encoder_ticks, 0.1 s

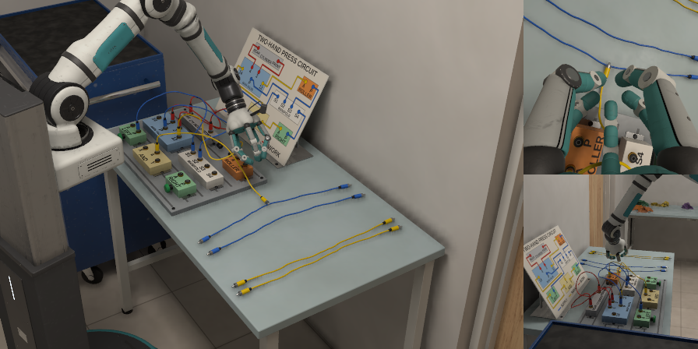R joints 1 51 97 -52 57 -96, 573 -172 124, -15 -66 -73, -74 57 -36, 29, tips 0 -23 147, 21 -7 147, 13 18 147, -13 19 147, -22 -6 146. Torso joints 793. Base. Camera -770 -1561 1346, 58 59 -55, 71 -70 0
2056,2629,3148,1452,2694,955,29,0,-23,147,21,-7,147,13,18,147,-13,19,147,-22,-6,146,793,0,0,2048

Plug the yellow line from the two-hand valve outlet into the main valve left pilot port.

2054,2705,3097,1441,2704,863,29,0,-22,147,21,-7,147,13,18,147,-14,18,147,-22,-7,146,793,0,0,2048
